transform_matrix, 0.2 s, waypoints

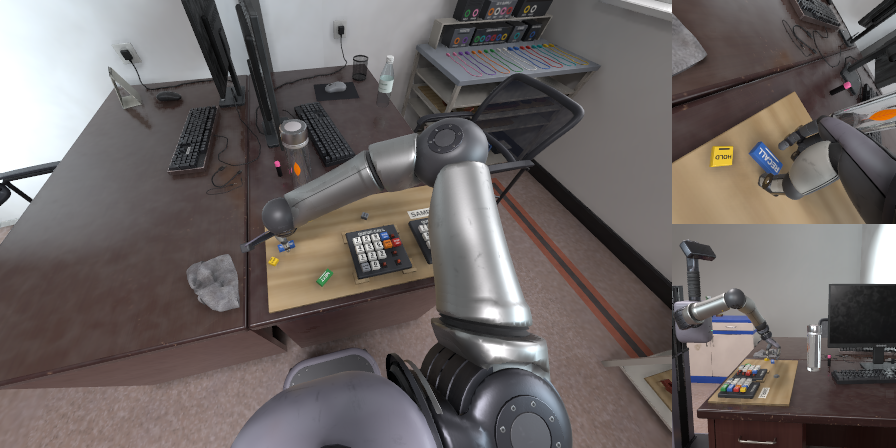R 456 50 40, -18 -4 -98, 97 15 -18, 23, tips 12 15 104, 13 64 106, 5 37 62, -8 34 55. Base. Camera 122 -16 572, 56 -13 -82, -22 -97 0
matrix: -0.158 0.972 -0.175 0.456 0.987 0.154 -0.035 0.050 -0.007 -0.178 -0.984 0.040; gripper: 0.023; thumb: 0.012 0.015 0.104; index: 0.013 0.064 0.106; middle: 0.005 0.037 0.062; ring: -0.008 0.034 0.055
base: 0.000 0.000 0.000

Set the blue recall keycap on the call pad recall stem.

matrix: -0.159 0.972 -0.171 0.456 0.987 0.156 -0.032 0.051 -0.004 -0.174 -0.985 0.039; thumb: 0.013 0.014 0.105; middle: 0.005 0.036 0.062; ring: -0.008 0.033 0.055
